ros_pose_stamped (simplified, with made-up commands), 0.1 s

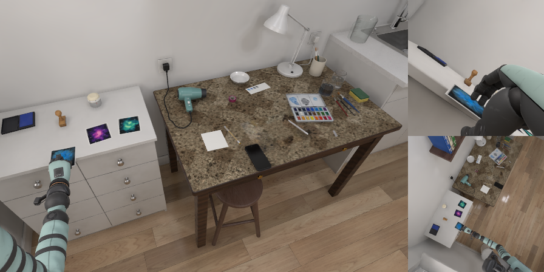R 500 122 806, 65 14 -74, 73 16 67, 44, tips 15 17 124, 23 76 125, 5 76 125, -11 40 66, -27 38 60. Base. Camera -228 -366 1711, 67 -12 -73, -15 -99 2
pose: {position: {x: 0.5002, y: 0.1222, z: 0.8057}, orientation: {x: 0.587, y: 0.726, z: 0.277, w: 0.227}}
gripper: {position: 0.0440}
thumb: {thumb_x: 0.0151, thumb_y: 0.0173, thumb_z: 0.1242}
index: {index_x: 0.0231, index_y: 0.0762, index_z: 0.1252}
middle: {middle_x: 0.0050, middle_y: 0.0764, middle_z: 0.1251}
ring: {ring_x: -0.0113, ring_y: 0.0401, ring_z: 0.0662}
little: {little_x: -0.0271, little_y: 0.0377, little_z: 0.0596}
base: {forward: 0.0000, left: 0.0000, turn_left: 0.000}

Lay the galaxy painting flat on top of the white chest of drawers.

pose: {position: {x: 0.5047, y: 0.1230, z: 0.8091}, orientation: {x: 0.603, y: 0.747, z: 0.216, w: 0.179}}
gripper: {position: 0.0439}
thumb: {thumb_x: 0.0146, thumb_y: 0.0171, thumb_z: 0.1246}
index: {index_x: 0.0229, index_y: 0.0764, index_z: 0.1248}
middle: {middle_x: 0.0050, middle_y: 0.0763, middle_z: 0.1259}
ring: {ring_x: -0.0114, ring_y: 0.0401, ring_z: 0.0663}
base: {forward: 0.0000, left: -0.0001, turn_left: 0.000}
